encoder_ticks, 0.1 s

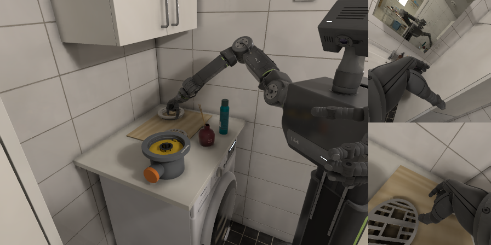R joints 21 117 -54 104 -119 37 -85, 363 -637 1011, 15 4 -99, 42 -91 2, 33, tips 13 8 104, 12 70 105, 5 37 62, -9 34 55, -18 32 50. L joints 10 107 30 137 61 -58 159, 455 250 1393, 78 -62 -12, -61 -79 9, 81, tips 13 10 103, 18 -89 104, 3 -89 105, -11 -90 102, -24 -88 86. Torso joints 762. Base. Camera 704 413 1538, -32 -83 -46, -93 38 -3
2287,3374,1428,3236,697,2464,1078,33,13,8,104,12,70,105,5,37,62,-9,34,55,-18,32,50,2160,3264,2394,3606,2739,1392,3855,81,13,10,103,18,-89,104,3,-89,105,-11,-90,102,-24,-88,86,762,0,0,2048

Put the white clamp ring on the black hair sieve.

2295,3359,1375,3142,817,2407,1068,33,12,8,104,13,71,105,5,37,62,-9,34,55,-18,32,50,2160,3264,2394,3606,2739,1392,3856,81,13,10,103,18,-89,104,3,-89,105,-11,-90,102,-24,-88,86,762,0,0,2048
